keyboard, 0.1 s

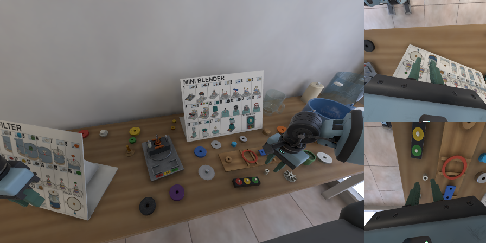R 347 497 284, 0 100 0, -46 0 89, 27. L -384 396 125, 0 100 -5, -100 1 5, 23. Base. Head -12 43. Camera 562, 0 69 73, 100 0 0

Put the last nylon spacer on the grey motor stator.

L> a21 f3 w7 i1 q3
